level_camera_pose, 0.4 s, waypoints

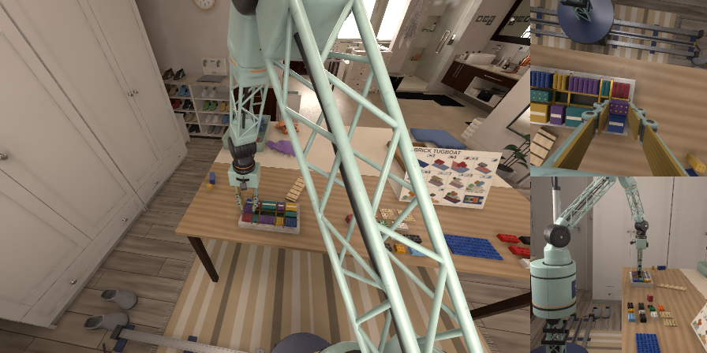R -83 695 554, 0 100 0, -99 0 13, 45. Base. Camera 783, 0 67 74, 100 0 0
R479674389500600500401500513045 B500500500

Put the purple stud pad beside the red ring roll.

R479679389500600500401500513035 B500501500
